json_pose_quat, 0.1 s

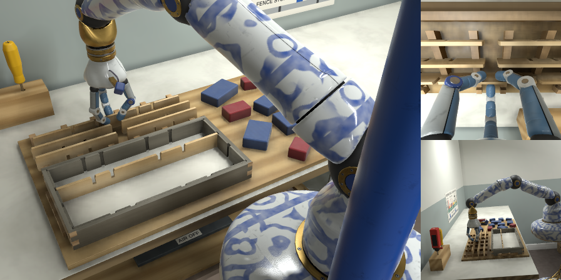R 642 165 855, -1 0 -100, 50 87 0, 20, tips 0 -18 146, 16 9 147, -16 9 147. Base. Camera -208 397 1427, 69 -40 -60, -50 -86 0
{"arm": {"position": [0.642, 0.165, 0.855], "rotation": [0.005, -0.257, -0.966, -0.001], "gripper": 0.020, "thumb": [0.000, -0.018, 0.146], "index": [0.016, 0.009, 0.147], "middle": [-0.016, 0.009, 0.147]}, "base": [0.000, 0.000, 0.000]}

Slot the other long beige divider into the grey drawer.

{"arm": {"position": [0.643, 0.165, 0.849], "rotation": [0.004, -0.257, -0.966, -0.002], "gripper": 0.011, "thumb": [0.000, -0.013, 0.146], "index": [0.012, 0.007, 0.147], "middle": [-0.012, 0.007, 0.147]}}
